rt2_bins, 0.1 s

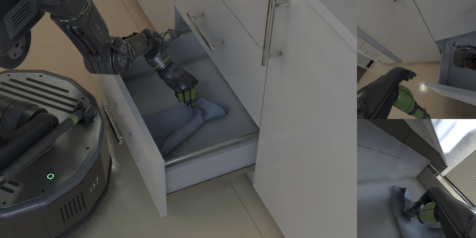R 377 -367 156, -8 -24 -97, -23 -94 25, 0, tips 16 39 125, 17 53 126, 7 45 63, -10 43 56, -22 42 51. L 358 -34 394, 0 0 -100, -100 0 0, 96, tips 15 12 123, 21 -106 124, 4 -106 125, -13 -107 122, -28 -104 102. Camera -762 -859 1420, 62 29 -73, 41 -91 -2

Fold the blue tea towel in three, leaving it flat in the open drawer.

0 129 128 128 128 129 129 255 128 128 128 128 128 128 128 128 128 128 128 128 128 128 128 128 128 128 128 128 128 0 128 128 128 128 128 128 128 128 128 128 128 128 128 128 128
